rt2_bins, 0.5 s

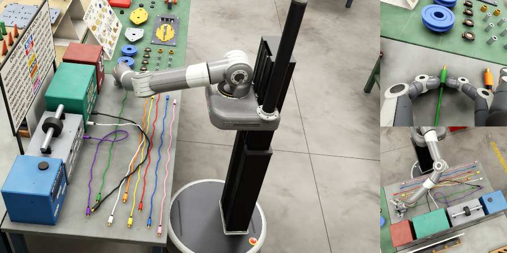R 510 -541 9, -11 -66 -74, -99 2 14, 10, tips 0 -19 157, 30 124 157, 0 14 160, -30 125 157. Base. Camera 465 1417 1490, -13 -73 -67, -99 8 9

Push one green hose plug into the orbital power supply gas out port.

0 128 128 128 128 128 128 255 128 140 120 128 120 134 128 108 113 128 121 135 128 128 128
